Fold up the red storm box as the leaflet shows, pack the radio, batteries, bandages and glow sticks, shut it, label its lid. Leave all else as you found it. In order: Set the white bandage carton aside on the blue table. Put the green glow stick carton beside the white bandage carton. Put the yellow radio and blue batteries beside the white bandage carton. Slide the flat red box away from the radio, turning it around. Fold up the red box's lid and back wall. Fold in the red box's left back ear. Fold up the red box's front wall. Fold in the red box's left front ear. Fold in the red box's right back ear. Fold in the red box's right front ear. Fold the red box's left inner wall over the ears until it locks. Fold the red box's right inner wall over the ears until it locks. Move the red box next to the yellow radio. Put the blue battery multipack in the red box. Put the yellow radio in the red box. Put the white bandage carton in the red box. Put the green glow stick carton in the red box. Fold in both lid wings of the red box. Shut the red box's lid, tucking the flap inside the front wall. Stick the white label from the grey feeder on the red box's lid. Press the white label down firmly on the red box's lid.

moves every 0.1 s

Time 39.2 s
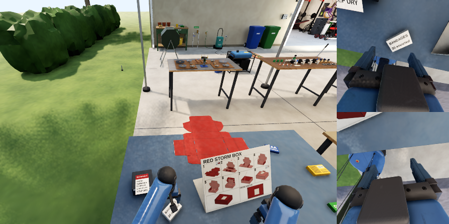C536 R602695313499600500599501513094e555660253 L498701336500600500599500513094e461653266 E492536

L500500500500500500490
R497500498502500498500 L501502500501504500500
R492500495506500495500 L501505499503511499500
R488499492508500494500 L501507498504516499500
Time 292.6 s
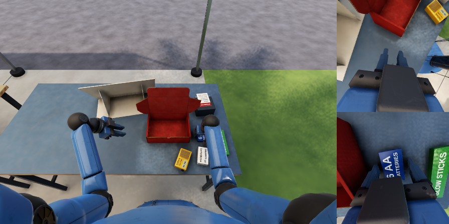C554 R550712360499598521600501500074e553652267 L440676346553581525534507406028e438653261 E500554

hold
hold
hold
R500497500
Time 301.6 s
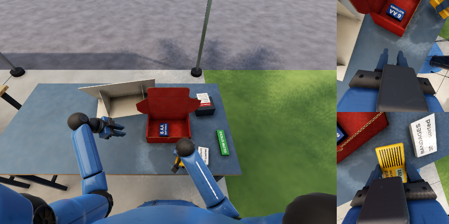C554 R520697322506598520594501466066e555654242 L440676346553581525534507406028e438653261 E500554

R499463508499496500500
R498475515499495499500
R496485524500494499500
R494493534500492500500
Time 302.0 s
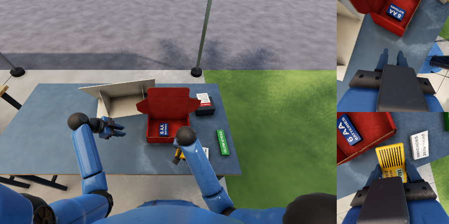C554 R519685329506598520596500474066e550654250 L440676346553581525534507406028e438653261 E500554

R492498545500490500500
R492501550501489500500
R492502551501489500500
R492502550500490500500
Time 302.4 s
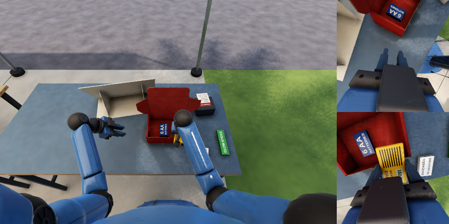C554 R515685349502598520599500489066e544651267 L440676346553581525534507406028e439653261 E500554

R492501549500490500500
R494500536501492500500
R497499516
hold
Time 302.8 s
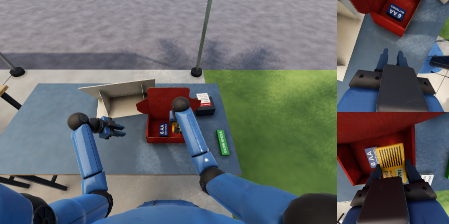C554 R513686364500598520600500500066e540646279 L440676346553581525534507406028e439653260 E500554

hold
hold
R500500500
R499508503
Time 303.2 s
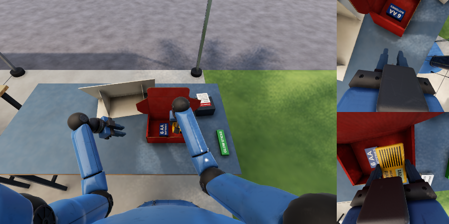C554 R513686365500598521600500500066e540647279 L440676346553581525534507406028e438653261 E500554

R499522508
R499533509
R500537506
R500535503
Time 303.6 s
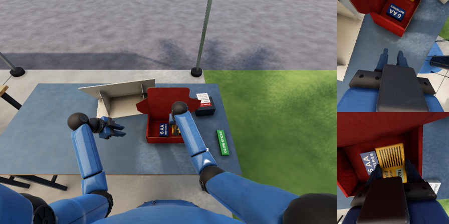C554 R513699368500598520600500500066e540646280 L440676346553581525534507406028e439653261 E500554

R500530501
R500522501
R500514500
R500508500
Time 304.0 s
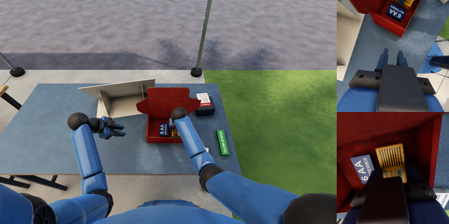C554 R512709368500598521600500500066e540646281 L440676346553581525534507406028e438653261 E500554

hold
hold
hold
R500502499500500500514
hold
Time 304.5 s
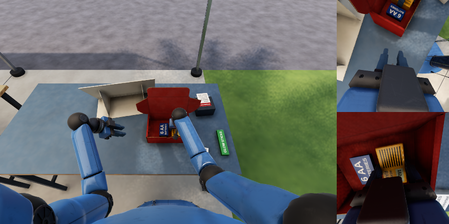C554 R512710369499598521600501500066e540646281 L440676346553581525534507406028e438653261 E500554

hold
hold
R500497500
R500484499
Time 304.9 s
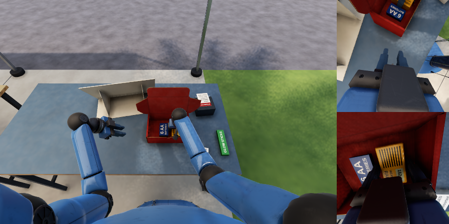C554 R512709368500598521600500500080e540646281 L440676346553581525534507406028e439653261 E500554

R501469498
R501459496
R501456494
R504464490
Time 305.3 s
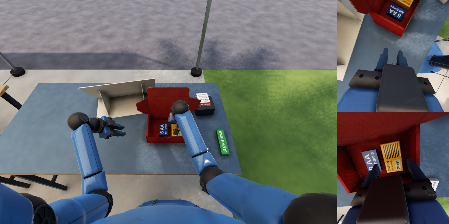C554 R513692366499598521600501500080e540646280 L440676346553581525534507406028e438653261 E500554

R510476485499501500500
R519488475499503500500
R527494465500504500500
R530498460500504500500
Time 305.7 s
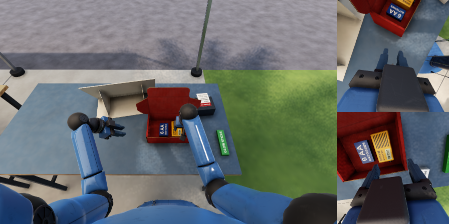C554 R522686354500598521600501496080e545650270 L440676346553581525534507406028e439653260 E500554

R531500460500504499500
R531501461500504499500
R531501461499504500500
R530500461499504500500 L500500500
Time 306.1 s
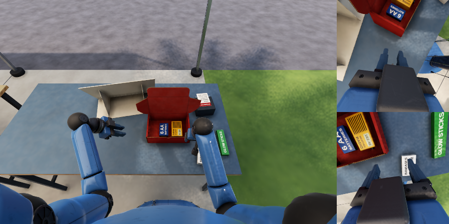C554 R536687337501598521600501490080e551654252 L440676346553581525534507406028e438653261 E500554

R529501462500504500500
R525506467500503500500
R519512474500503499500
R513524483499503499500
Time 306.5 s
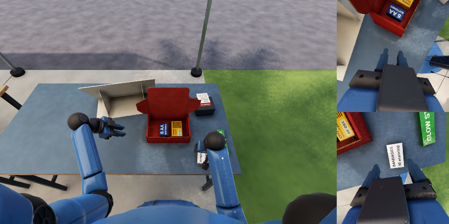C554 R545691324503598521599500485080e554654236 L440676346553581525534507406028e438653261 E500554

R508532490499503500500
R504522496500502500500
R501507499
hold
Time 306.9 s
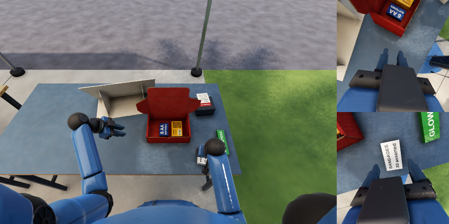C554 R547698322503598521598500483080e555653231 L440676346553581525534507406028e438653261 E500554

hold
R500510503
R501521506
R501523507
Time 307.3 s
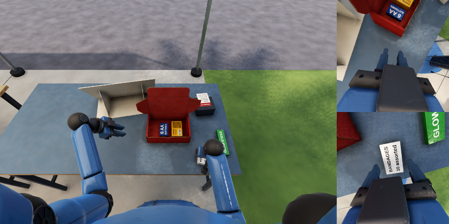C554 R547704323503598520598500483080e555653232 L440676346553581525534507406028e439653261 E500554

R501520507
R501516506
R501512504
R500506502
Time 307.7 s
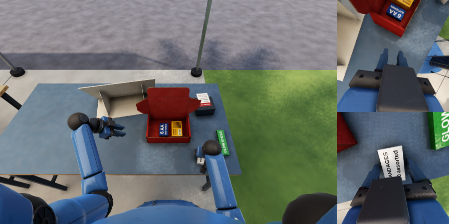C554 R548711326503598520598500483080e554654234 L440676346553581525534507406028e438653261 E500554

R500502501
R500500500
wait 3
R500500500500500500474
hold
hold
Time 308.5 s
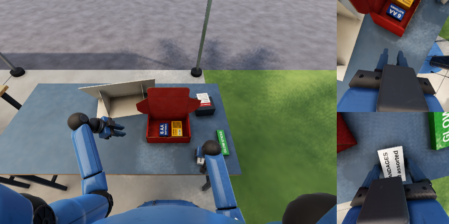C554 R548711326503598521598500483080e554654234 L440676346553581525534507406028e439653261 E500554

hold
hold
hold
R500499500500500500494
hold
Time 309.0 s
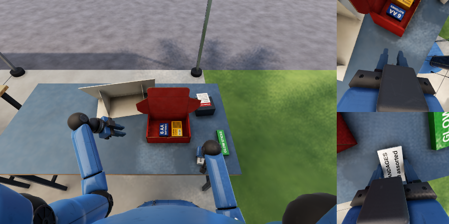C554 R548711326503598521598500483057e554654234 L440676346553581525534507406028e439653261 E500554

R500492500
R499479500500499500500
R499465501
R498455501500499500500
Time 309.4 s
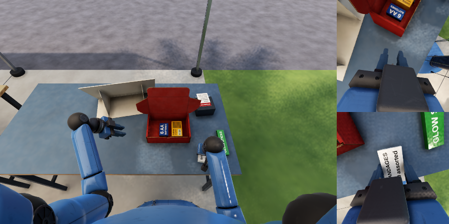C554 R547700326503598521599500484057e554654235 L440676346553581525534507406028e438653261 E500554

R496455503500498500500
R493464505
R488475509499498500500
R480485514500498500500
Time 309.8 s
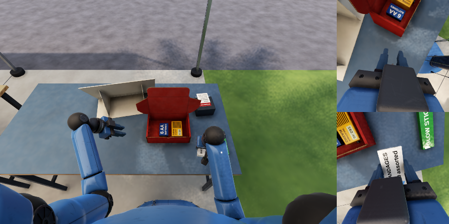C554 R543685329503598521599500487057e554654241 L440676346553581525534507406028e438653261 E500554

R471493520500497500500
R463498525500497500500
R459500529500497500500
R457501530500497501500
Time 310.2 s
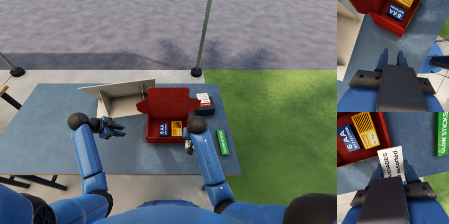C554 R527685340502598520600499491057e550654255 L440676346553581525534507406028e438653261 E500554

R457501529500497501500
R457501529501496500500
R457501529501496500500
R457501530500497501500
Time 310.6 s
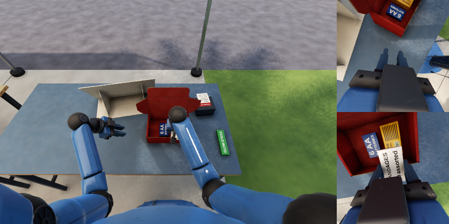C554 R507685353501598521600499496057e541650270 L440676346553581525534507406028e438653261 E500554

R457501530500497501500
R457501530501497501500
R467501522
R485500510500499500500
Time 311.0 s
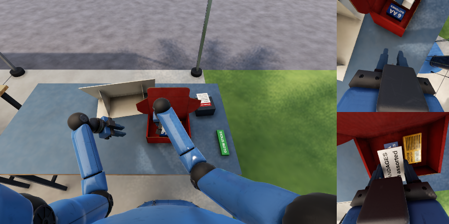C554 R492686364500598521600500499057e531643283 L440676346553581525534507406028e439653260 E500554

hold
hold
hold
hold
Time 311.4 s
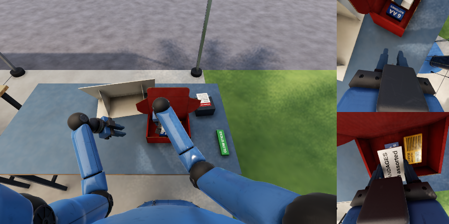C554 R491686364500598521600500500057e530642284 L440676346553581525534507406028e438653261 E500554

R501500500
hold
R501500500
hold
hold
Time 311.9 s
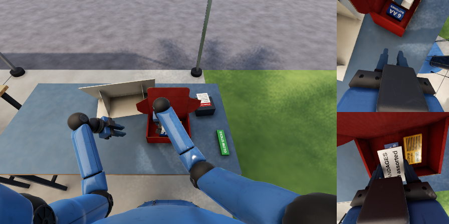C554 R492686364500598521600500500057e531643284 L440676346553581525534507406028e439653261 E500554

hold
R500515506
R501531512500499500500
R501538510
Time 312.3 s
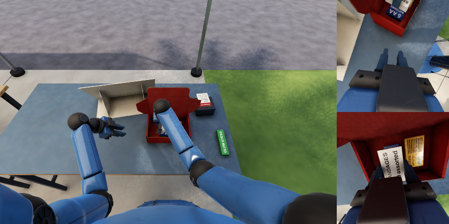C554 R492693367500598520600500500057e531642285 L440676346553581525534507406028e439653261 E500554

R500538505
R500528501
R500516500
R500507500
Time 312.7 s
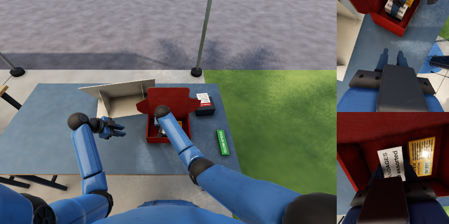C554 R492705368500598520600500501057e530641286 L440676346553581525534507406028e438653261 E500554

hold
hold
hold
R500500500500500500514
hold
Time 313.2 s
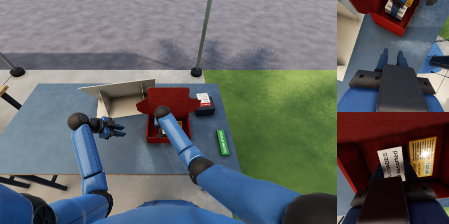C554 R492706368500598520600500501057e530641286 L440676346553581525534507406028e439653261 E500554

hold
hold
hold
hold
R500491499
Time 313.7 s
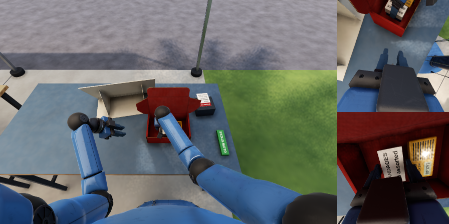C554 R492705368500598520600500501071e530641286 L440676346553581525534507406028e439653261 E500554

R500475498
R501465496
R503463494
R509469493
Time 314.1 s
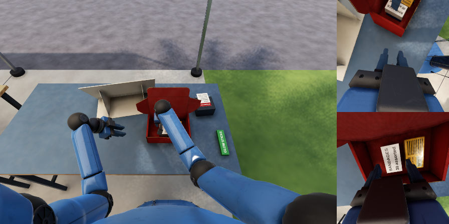C554 R493691366500598521600500501071e531642284 L440676346553581525534507406028e439653261 E500554

R517479493
R528489492
R541496489
R549499487
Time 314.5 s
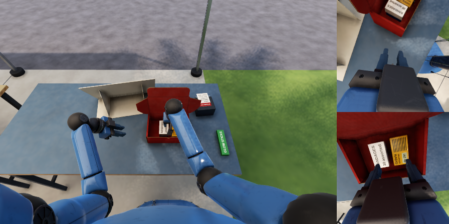C554 R508686362500598521600500501071e537646279 L440676346553581525534507406028e439653261 E500554

R550500486
R550500486
R550500486
R550500486
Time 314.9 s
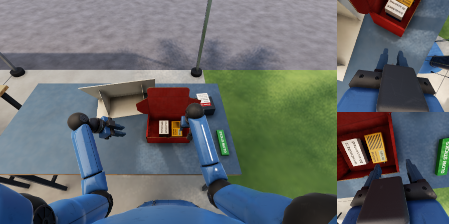C554 R530686356499598521600500501071e547651270 L440676346553581525534507406028e438653261 E500554

R550500487
R550500487
R550500486
R551500486
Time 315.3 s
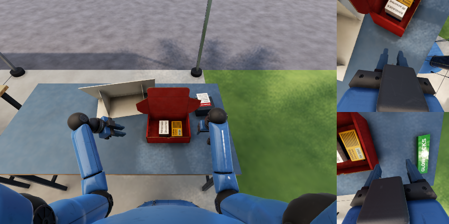C554 R552686350499598521600501501071e552653262 L440676346553581525534507406028e438653261 E500554

R550500486
R549501487
R549504487
R540509489
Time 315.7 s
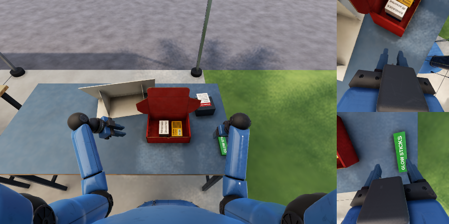C554 R574688344499598521600501501071e556653258 L440676346553581525534507406028e438653261 E500554

R526515493
R515522496
R509529497
R504525498
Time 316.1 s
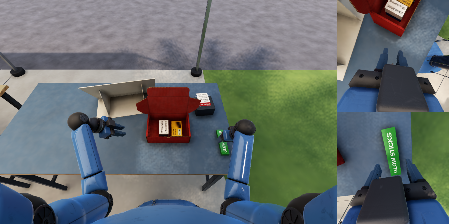C554 R580698342499598521600500501071e556654255 L440676346553581525534507406028e439653261 E500554

R502512500
hold
R500499500
hold
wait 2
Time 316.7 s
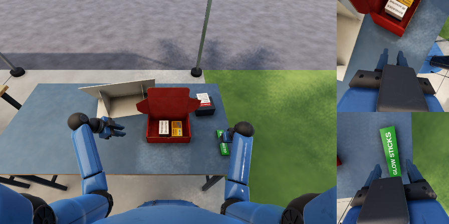C554 R580700342500598521600500501071e556654255 L440676346553581525534507406028e439653261 E500554

R499499500
hold
hold
hold
R500510504
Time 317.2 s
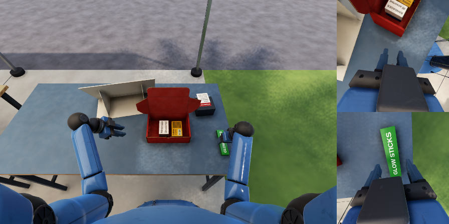C554 R580700342500598521600500501071e556654255 L440676346553581525534507406028e438653261 E500554

R501520508
R501522509
R500520508
R500516506
